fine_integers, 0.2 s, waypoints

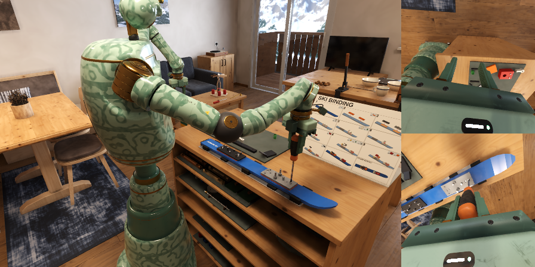R 575 -274 205, 0 0 -100, 30 -96 0, 30. L 209 523 183, 0 -1 -100, 94 34 0, 50. Base. Camera 141 -987 653, 11 89 -44, 99 -15 -4
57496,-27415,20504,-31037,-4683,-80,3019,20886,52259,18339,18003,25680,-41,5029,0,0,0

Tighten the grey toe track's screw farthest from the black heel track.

57622,-27376,20065,-31152,3230,-59,2083,20965,52230,18370,18008,25686,-41,5029,1,4,1
